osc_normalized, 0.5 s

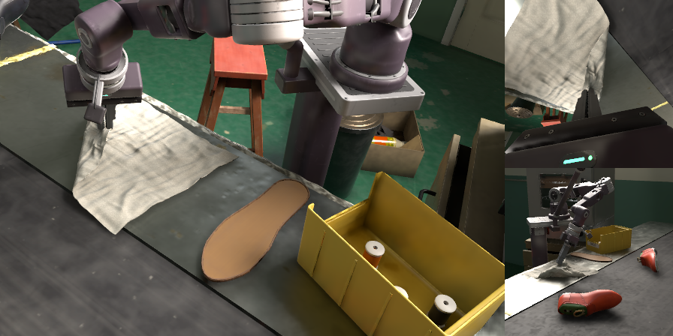R 8 -425 857, -47 -1 -88, 1 -100 1, 2. Camera 756 -446 1380, -71 29 -64, 29 95 11

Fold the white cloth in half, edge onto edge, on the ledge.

[0.015, 0.014, 0.017, 0.001, -0.007, -0.048, 0.92]
